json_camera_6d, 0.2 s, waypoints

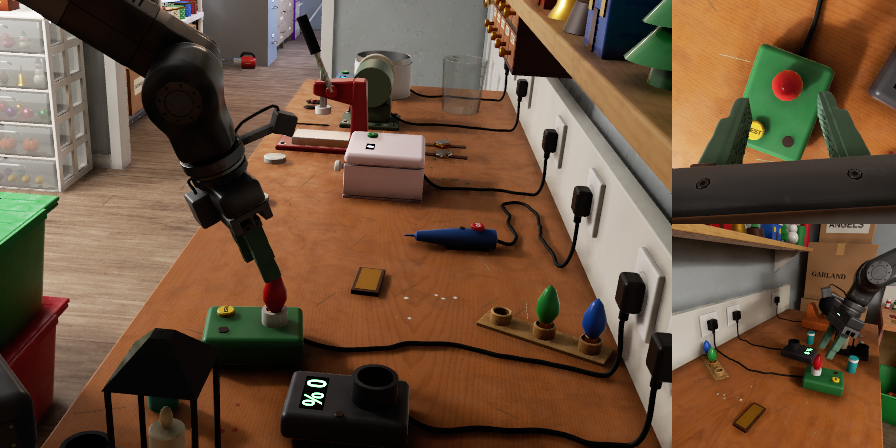R -90 42 915, 29 80 52, 46 35 -81, 50. Camera 512, 4 -93 -38
{"arm": {"position": [-0.090, 0.042, 0.915], "rotation": [0.836, -0.479, 0.269, 0.464, 0.351, -0.813], "gripper": 0.050}}

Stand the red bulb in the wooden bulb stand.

{"arm": {"position": [-0.079, 0.066, 0.928], "rotation": [0.835, -0.479, 0.270, 0.464, 0.351, -0.813], "gripper": 0.050}}
